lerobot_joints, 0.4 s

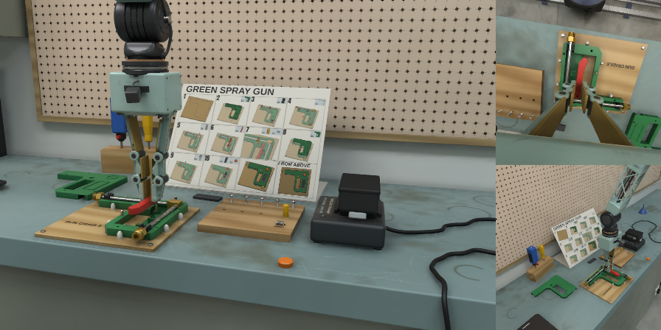R joints -3 44 111 0 25 3, 755 34 73, 0 0 -100, 0 100 0, 14. Torso joints 164. Camera -65 -395 349, 94 25 -24, 26 -97 1
{"j1.pos": -2.7, "j2.pos": 44.5, "j3.pos": 110.6, "j4.pos": -0.2, "j5.pos": 25.0, "j6.pos": 2.7, "grip.pos": 8, "t1.pos": 163.6}

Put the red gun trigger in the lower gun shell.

{"j1.pos": -2.7, "j2.pos": 45.2, "j3.pos": 110.6, "j4.pos": -0.1, "j5.pos": 24.3, "j6.pos": 2.7, "grip.pos": 0, "t1.pos": 163.6}
